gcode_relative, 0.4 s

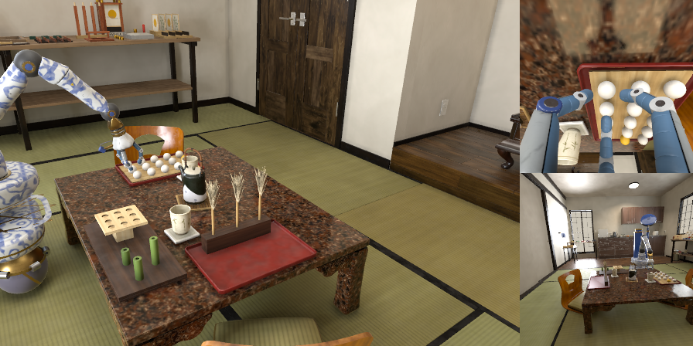R 591 -81 408, 25 0 -97, 49 86 13, 46, tips 0 -31 147, 27 15 146, -27 15 146. Base. Camera 161 -1752 1099, 50 76 -40, 84 -54 2

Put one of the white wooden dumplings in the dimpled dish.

G91 G1 X2.8 Y0.1 Z-8.8 A0.0 B0.0 C0.0 S40.6
M100 (thumb) 0.0 3.0 -1.0
M100 (index) -3.3 -1.6 -0.6
M100 (middle) 2.7 -2.0 -0.6
